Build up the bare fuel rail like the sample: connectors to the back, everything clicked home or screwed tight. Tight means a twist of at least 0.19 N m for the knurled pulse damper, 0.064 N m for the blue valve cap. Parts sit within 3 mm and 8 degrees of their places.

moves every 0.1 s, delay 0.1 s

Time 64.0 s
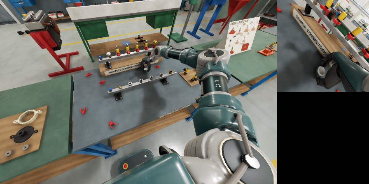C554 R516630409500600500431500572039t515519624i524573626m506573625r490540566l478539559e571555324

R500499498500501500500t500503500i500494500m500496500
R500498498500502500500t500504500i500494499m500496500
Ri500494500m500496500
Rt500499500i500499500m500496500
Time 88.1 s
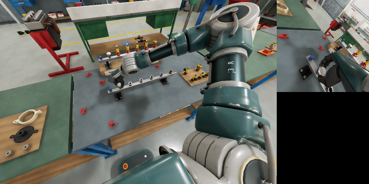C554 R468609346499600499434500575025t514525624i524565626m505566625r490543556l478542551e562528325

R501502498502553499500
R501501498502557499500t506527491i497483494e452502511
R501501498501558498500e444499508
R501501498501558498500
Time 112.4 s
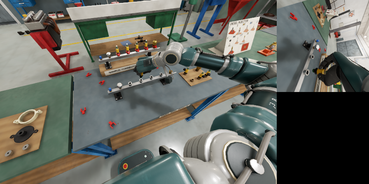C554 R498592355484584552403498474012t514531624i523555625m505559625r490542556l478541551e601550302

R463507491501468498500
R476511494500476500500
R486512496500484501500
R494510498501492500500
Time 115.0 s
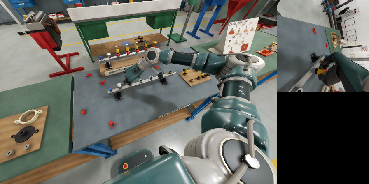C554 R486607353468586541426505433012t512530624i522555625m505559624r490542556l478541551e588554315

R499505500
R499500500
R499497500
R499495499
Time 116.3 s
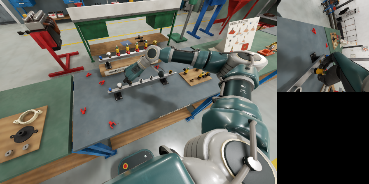C554 R486604352469586540426505433017t514528624i523558626m505562625r490542556l478541551e588551314

R504483497500500499500t500493500i500512500m500508500r500500503l500499501
R509476498501500498500t500488501i501518500m500514501r500499503l501498505
R516474505503500496500t501491501m501512501r500499507
R523477513505500493500l500499503
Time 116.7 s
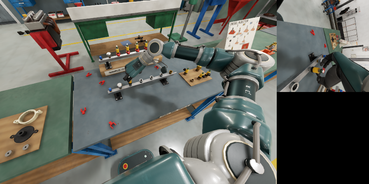C554 R491595353472586542426508433042t514518625i523575625m505575625r490541560l479539555e590549312

R530484523507500491500l500500502e505490495
R534493528507500489500r500500502l500500502e504492496
R532500526507500490500r500500502e503496497
R525504521506500491500l501500502
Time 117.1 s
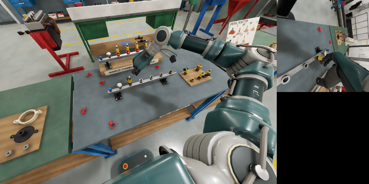C554 R505591364483585550429525434045t515517625i523577625m506577625r490541565l478539558e592546310

R516505514504500494500r500500502
R508504507503500496500
Rl500500501
R500500499
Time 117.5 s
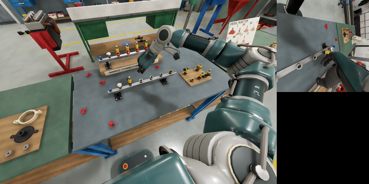C554 R510593369489583554431532436045t515517625i523577625m506577625r490541566l479539559e592546310

hold
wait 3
B499497500
B499491500
B498484500
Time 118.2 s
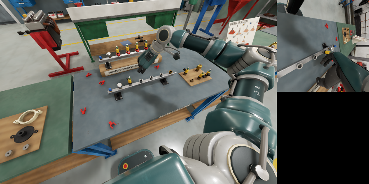C554 R510593369489583554431533436045t515517625i523577625m506577625r490541566l479539560e594546310

B498479500
B497473500
B496468500
B496463501
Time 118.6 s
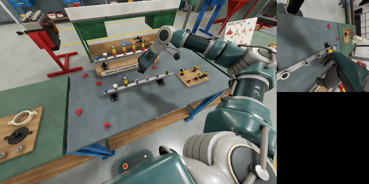C554 R510594369489583554431532436045t515517625i523577625m506577625r490541566l479539560e595546311

B496460501
B495456500
B494454500
B494452500
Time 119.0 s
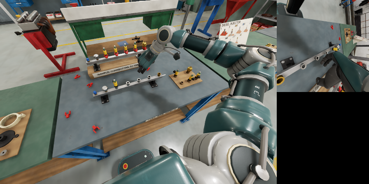C554 R510594369489583554431532436045t515517625i523577625m506577625r490541566l479539560e595546311

B495451500
B495450500
B494451501
B494452501
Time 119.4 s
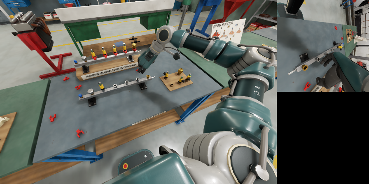C554 R510593369489583554431532436045t515517625i523577625m506577625r490541566l479539560e595546311

B495455500
B495457500
B495461500
B496465500
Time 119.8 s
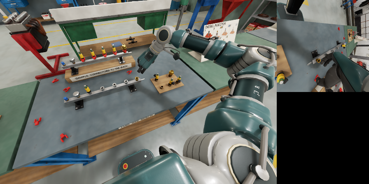C554 R510593369489583554431532436045t515517625i523577625m506577625r490541566l479539560e594546311

B497470500
B497475500
B498480500
B498486500
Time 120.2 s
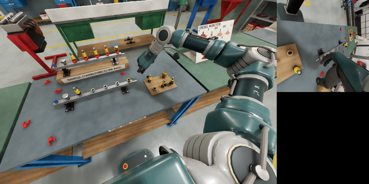C554 R509594369489583554431532436045t515517625i523577625m506577625r490541566l479539560e592546310

B499492500
hold
hold
hold
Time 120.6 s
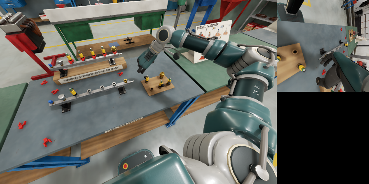C554 R509593369489583554431532436045t515517625i523577625m506577625r490541566l479539560e592546310

hold
hold
hold
hold
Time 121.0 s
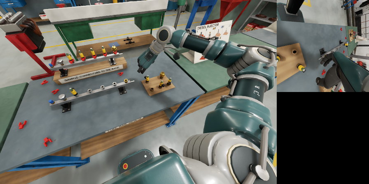C554 R510593369489583554431532436045t515517625i523577625m506577625r490541566l479539560e592546310

hold
R502500500499498502500t500497500i500503501m500504500
R506502502498496504500
R513508506495493508500
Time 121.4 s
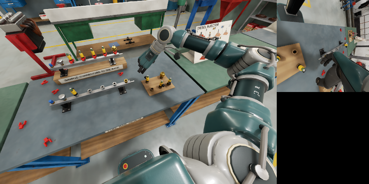C554 R511594369485584552432529433050t515515625i523579626m506580626r490541566l479539560e593547310

R518515510492489511500i500501500
R520522512490487513500
R518524511490487513500
R513521507492490510500
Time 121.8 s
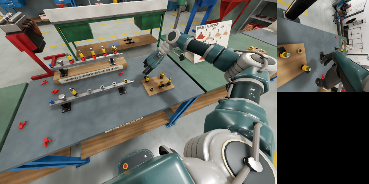C554 R518603374462585536441508420052t515514625i524580626m506581626r490541566l479539560e592553311

R507516504495494507500
R502510500498497503500
R500505499
hold
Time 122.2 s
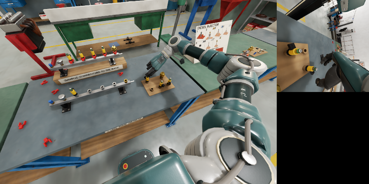C554 R520608375454584530446500416052t515514625i524580626m506581626r490541566l479539560e590556312

R500500499500500500500
hold
hold
hold
